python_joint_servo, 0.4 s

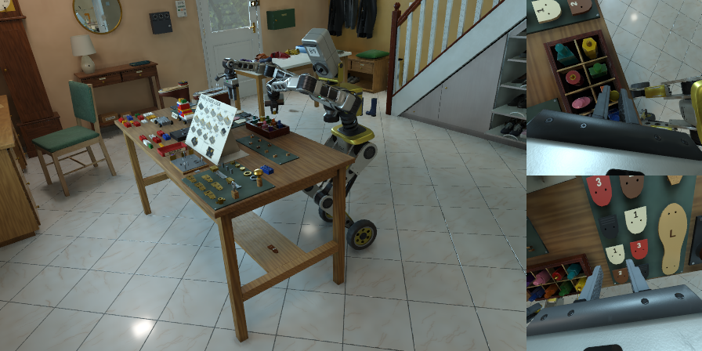R joints 120 51 -105 63 -77 106 1, 501 -400 980, -1 0 -100, 19 -98 0, 42. L joints 120 5 -104 94 -42 52 -36, 330 -150 923, -18 -48 -86, -94 34 1, 17. Torso joints 253. Base. Camera 1158 1874 1609, -30 -84 -45, -92 37 -8
right.servo_j([2.099, 0.882, -1.835, 1.107, -1.336, 1.857, 0.020])
right.gripper.move(0.042)
left.servo_j([2.099, 0.087, -1.823, 1.639, -0.729, 0.904, -0.630])
left.gripper.move(0.017)
torso.move(0.253)
base.move(0.000, 0.000, 0.000)

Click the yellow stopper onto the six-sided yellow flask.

right.servo_j([2.099, 0.881, -1.835, 1.106, -1.336, 1.858, 0.019])
left.servo_j([2.121, -0.225, -1.862, 1.297, -0.718, 0.852, -0.407])
left.gripper.move(0.000)
